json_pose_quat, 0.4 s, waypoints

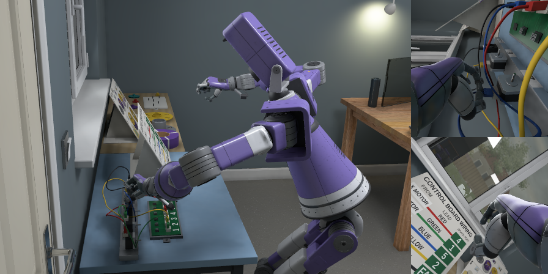R 466 -425 334, 71 -7 -70, 65 44 62, 14, tips 17 27 106, 17 67 108, 7 43 74, -10 40 66. L 604 173 97, 82 13 -56, -30 93 -22, 0, tips 18 -39 105, 23 -51 107, 6 -43 65, -10 -41 58. Base. Camera 0 1576 843, 20 -92 -32, -97 -22 3
{"right": {"position": [0.466, -0.425, 0.334], "rotation": [0.347, 0.498, 0.775, 0.176], "gripper": 0.014, "thumb": [0.017, 0.027, 0.106], "index": [0.017, 0.067, 0.108], "middle": [0.007, 0.043, 0.074], "ring": [-0.010, 0.040, 0.066]}, "left": {"position": [0.604, 0.173, 0.097], "rotation": [0.466, -0.187, 0.864, -0.027], "gripper": 0.000, "thumb": [0.018, -0.039, 0.105], "index": [0.023, -0.051, 0.107], "middle": [0.006, -0.043, 0.065], "ring": [-0.010, -0.041, 0.058]}, "base": [0.000, 0.000, 0.000]}

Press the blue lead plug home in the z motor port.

{"right": {"position": [0.467, -0.424, 0.334], "thumb": [0.017, 0.026, 0.107], "index": [0.017, 0.068, 0.107], "ring": [-0.010, 0.041, 0.066]}, "left": {"position": [0.603, 0.174, 0.095], "rotation": [0.461, -0.184, 0.868, -0.021], "thumb": [0.017, -0.033, 0.106], "index": [0.018, -0.059, 0.108], "middle": [0.006, -0.044, 0.070], "ring": [-0.010, -0.041, 0.062]}}
